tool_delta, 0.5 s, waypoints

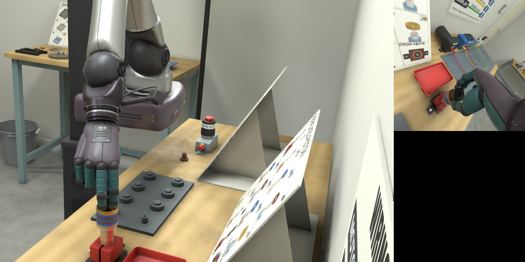R -130 401 723, 0 100 0, 13 0 -99, 28, tips 15 23 124, 24 65 125, 6 66 125, -10 40 66, -21 39 59. Base. Camera 536, 3 34 94, 100 -8 0

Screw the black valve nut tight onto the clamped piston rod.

R499499500500500522484t502528492i498487496m499486495r500500495l502500495 B500500500
